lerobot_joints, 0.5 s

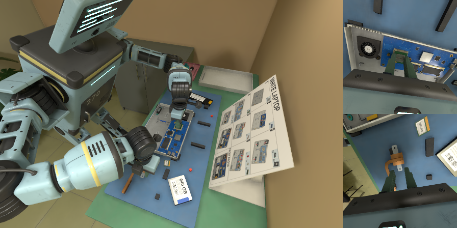R joints 127 52 -102 107 -81 87 -37, 471 -267 52, -11 0 -99, 99 1 -11, 26. L joints 105 14 -75 87 76 -100 72, 523 25 40, 1 0 -100, 2 -100 0, 22. Torso joints 386. Base. Camera 666 -494 646, -24 67 -71, 94 34 1
{"right_j1.pos": 127.0, "right_j2.pos": 52.3, "right_j3.pos": -102.5, "right_j4.pos": 107.4, "right_j5.pos": -81.3, "right_j6.pos": 86.9, "right_j7.pos": -36.5, "right_grip.pos": 24, "left_j1.pos": 105.4, "left_j2.pos": 13.5, "left_j3.pos": -75.5, "left_j4.pos": 86.8, "left_j5.pos": 75.8, "left_j6.pos": -100.0, "left_j7.pos": 71.8, "left_grip.pos": 20, "t1.pos": 386.3, "forward.pos": 0.0, "left.pos": 0.0, "turn_left.pos": 0.0}

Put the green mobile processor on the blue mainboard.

{"right_j1.pos": 127.0, "right_j2.pos": 52.3, "right_j3.pos": -102.4, "right_j4.pos": 107.4, "right_j5.pos": -81.3, "right_j6.pos": 86.9, "right_j7.pos": -36.5, "right_grip.pos": 24, "left_j1.pos": 104.8, "left_j2.pos": 13.6, "left_j3.pos": -75.7, "left_j4.pos": 86.8, "left_j5.pos": 75.3, "left_j6.pos": -99.6, "left_j7.pos": 71.6, "left_grip.pos": 11, "t1.pos": 386.3, "forward.pos": 0.0, "left.pos": 0.1, "turn_left.pos": 0.0}
